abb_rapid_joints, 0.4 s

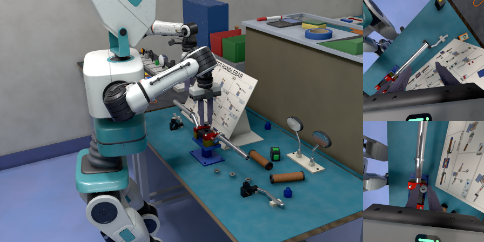R joints 111 -8 -114 81 -64 69 156, 407 95 145, 0 0 -100, 97 24 0, 26. L joints 124 63 -110 116 -72 97 30, 375 302 248, -4 5 -100, 35 93 3, 81. Torso joints 338. Base. Camera 40 -1574 930, 14 90 -41, 98 -17 -5
T_ROB_R: MoveAbsJ [110.8,-7.9,-113.7,80.9,-63.5,68.8,155.6], vmax, fine, tool0;
T_ROB_R: g_MoveTo 25.7;
T_ROB_L: MoveAbsJ [123.8,63.3,-109.7,116.5,-72.1,96.9,30.5], vmax, fine, tool0;
T_ROB_L: g_MoveTo 81.1;
Set_torso [337.8];
Set_base [0.0,0.0,0.0];

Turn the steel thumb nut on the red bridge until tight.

T_ROB_R: MoveAbsJ [111.9,-8.4,-115.0,81.0,-62.4,67.8,165.9], vmax, fine, tool0;
T_ROB_R: g_MoveTo 33.6;
